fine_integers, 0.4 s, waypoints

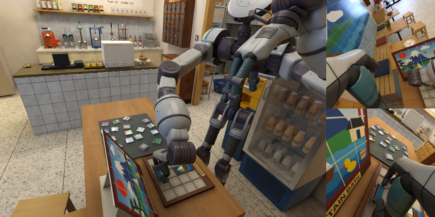R 712 72 31, 0 -1 -100, -30 -95 1, 23, tips 24 28 134, 25 87 135, 9 56 78. L 648 304 505, 0 0 -100, -100 0 0, 119, tips 22 14 152, 30 -130 154, 6 -130 154. Base. Camera 1091 474 666, -60 -65 -47, -75 66 5
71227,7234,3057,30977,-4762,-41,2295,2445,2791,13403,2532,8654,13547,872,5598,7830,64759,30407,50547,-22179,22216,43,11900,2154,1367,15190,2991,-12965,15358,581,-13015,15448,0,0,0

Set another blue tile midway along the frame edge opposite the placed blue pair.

71296,7247,2134,30979,-4759,-39,780,2528,4168,12969,2730,7352,13049,875,5601,7822,64787,30422,50503,-22180,22218,47,11900,2154,1368,15190,2991,-12965,15358,581,-13014,15448,12,-4,0
